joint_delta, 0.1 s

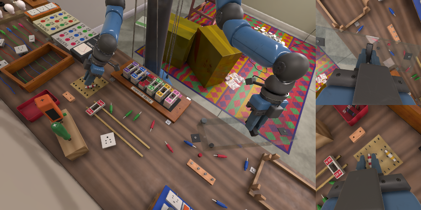R joints -11 10 87 -31 -86 70, 552 -239 909, 28 -47 -84, -86 -51 0, 21. L joints 22 45 60 2 -86 -5, 710 457 1054, 32 9 -94, 27 -96 0, 18. Torso joints 782. Base. Camera 1002 107 1529, -53 1 -85, -16 98 11

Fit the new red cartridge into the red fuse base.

R497498491499508508500 L500499505500498500482 B500500500
